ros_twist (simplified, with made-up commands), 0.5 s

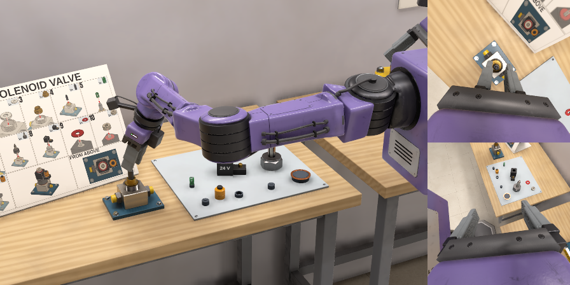R 304 29 1173, 19 72 -67, 98 -13 14, 94. L 448 645 961, 26 29 -92, 74 -68 0, 28. Base. Camera -1035 912 1782, 85 -27 -46, -31 -95 -2

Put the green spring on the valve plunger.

right_twist: {linear: {x: 0.000, y: 0.000, z: 0.000}, angular: {x: 0.00, y: 0.00, z: 0.00}}
right_gripper: {position: 0.094}
left_twist: {linear: {x: 0.026, y: -0.182, z: -0.041}, angular: {x: 0.06, y: -0.07, z: -0.20}}
left_gripper: {position: 0.028}
cmd_vel: {linear: {x: 0.000, y: 0.000}, angular: {z: 0.000}}
